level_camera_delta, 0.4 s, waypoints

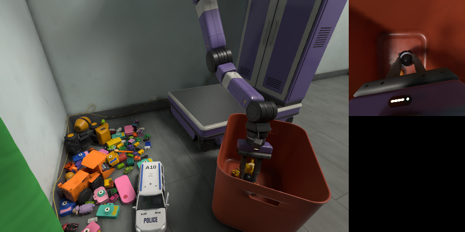R 288 542 447, -5 96 -27, -98 -1 17, 36. Camera 690, 1 52 86, 100 -1 0

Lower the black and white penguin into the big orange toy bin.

R498568496500497500490
